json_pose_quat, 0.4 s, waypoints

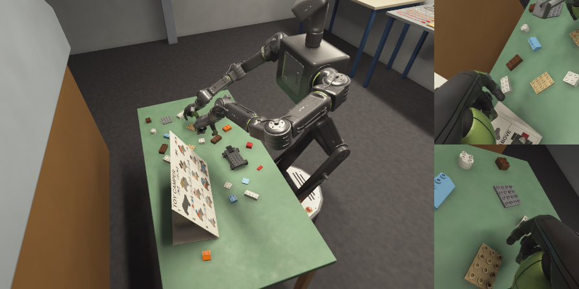R 533 -316 791, 0 -1 -100, 66 -75 1, 47, tips 15 4 124, 15 89 124, 6 43 74, -10 40 66, -21 39 59. L 517 -7 939, -1 0 -100, -81 59 0, 40, tips 15 -9 115, 15 -85 117, 7 -44 74, -10 -40 66, -21 -39 60. Base. Camera 696 921 1773, -17 -70 -69, -96 29 -5
{"right": {"position": [0.533, -0.316, 0.791], "rotation": [0.003, 0.935, 0.356, 0.000], "gripper": 0.047, "thumb": [0.015, 0.004, 0.124], "index": [0.015, 0.089, 0.124], "middle": [0.006, 0.043, 0.074], "ring": [-0.010, 0.040, 0.066], "little": [-0.021, 0.039, 0.059]}, "left": {"position": [0.517, -0.007, 0.939], "rotation": [0.004, 0.454, -0.891, 0.000], "gripper": 0.040, "thumb": [0.015, -0.009, 0.115], "index": [0.015, -0.085, 0.117], "middle": [0.007, -0.044, 0.074], "ring": [-0.010, -0.040, 0.066], "little": [-0.021, -0.039, 0.060]}, "base": [0.000, 0.000, 0.000]}

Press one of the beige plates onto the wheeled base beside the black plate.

{"right": {"position": [0.536, -0.315, 0.783], "middle": [0.006, 0.043, 0.075]}, "left": {"position": [0.517, -0.007, 0.940], "thumb": [0.016, -0.009, 0.115], "little": [-0.022, -0.039, 0.059]}}
